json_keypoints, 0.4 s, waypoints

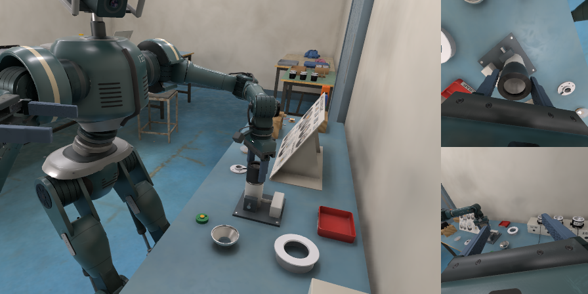R 336 -337 401, 77 63 -7, 63 -77 5, 110. L 467 173 125, 0 0 -100, -80 60 0, 63. Base. Camera 763 -585 566, -45 79 -41, 86 51 5
{"right": {"points": [243.3, -412.6, 409.1, 295.0, -286.8, 397.8, 377.3, -387.2, 403.7]}, "left": {"points": [467.8, 173.0, 244.8, 434.0, 197.5, 124.8, 500.7, 147.9, 124.8]}, "base": [0.0, 0.0, 0.000]}

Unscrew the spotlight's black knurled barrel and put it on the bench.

{"left": {"points": [468.1, 173.8, 244.7, 463.9, 194.1, 124.5, 471.2, 151.6, 124.9]}, "base": [0.1, -0.2, 0.000]}
